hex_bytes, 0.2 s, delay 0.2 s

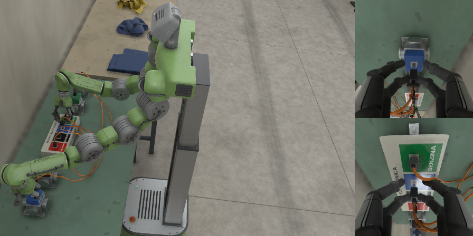R -477 1396 1408, -5 95 -31, 100 4 -4, 36, tips 18 -26 147, 18 26 146, -18 14 144, -18 -14 144. L -490 1355 891, 3 95 32, -100 1 5, 36, tips 18 26 146, 18 -26 147, -18 -15 144, -18 14 144. Base. Camera 1502, 8 68 73, 99 -12 0

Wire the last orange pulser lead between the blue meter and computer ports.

816806836800800800B7780080080080080080080080080080080080082280283A800800800B62800800800800800800800800800800800800800800800
